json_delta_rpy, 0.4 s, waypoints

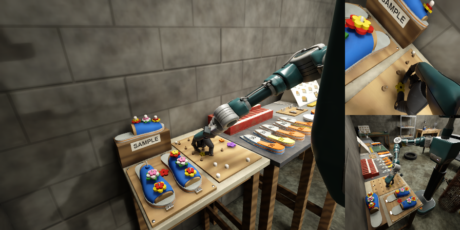R 562 -65 12, 0 -1 -100, 94 33 0, 13, tips 17 27 107, 18 65 108, 7 45 65, -10 43 57, -22 41 52. Base. Camera 39 289 419, 87 -38 -32, -42 -90 -10

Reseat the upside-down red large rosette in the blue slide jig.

{"arm": {"position": {"x": -0.2, "y": 29.7, "z": 58.5}, "grip": 0.31, "thumb": {"thumb_x": -1.6, "thumb_y": -10.9, "thumb_z": 0.5}, "index": {"index_x": -2.2, "index_y": 12.8, "index_z": -0.9}, "middle": {"middle_x": -0.5, "middle_y": -0.6, "middle_z": 7.6}, "ring": {"ring_x": 0.1, "ring_y": -1.2, "ring_z": 5.1}, "little": {"little_x": 0.9, "little_y": -2.0, "little_z": 5.3}}, "base": {"forward": -0.1, "left": -0.5, "turn_left": 0.0}}
